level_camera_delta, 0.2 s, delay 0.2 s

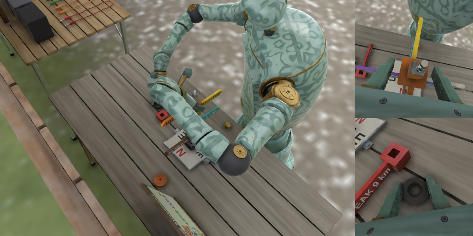R -101 1143 914, -6 67 -74, -100 0 9, 45. L 57 852 685, 49 77 41, 64 1 -77, 68. Base. Camera 1871, -1 81 58, 100 1 0

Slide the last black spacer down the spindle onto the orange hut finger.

R502436497501500500490 L475462477499498500500 B500500500
